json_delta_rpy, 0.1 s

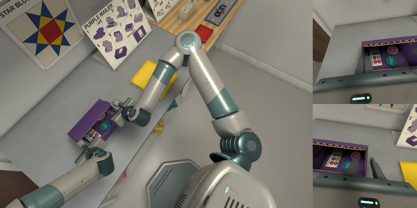R 627 -90 110, 74 5 -67, 6 -100 -1, 44. L 613 123 111, 74 5 -67, 9 -100 2, 2. Base. Camera 249 42 911, 24 -33 -91, -79 -62 1

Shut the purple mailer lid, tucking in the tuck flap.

{"right": {"position": {"x": -8.8, "y": 0.2, "z": 8.0}}, "left": {"grip": 0.00}}
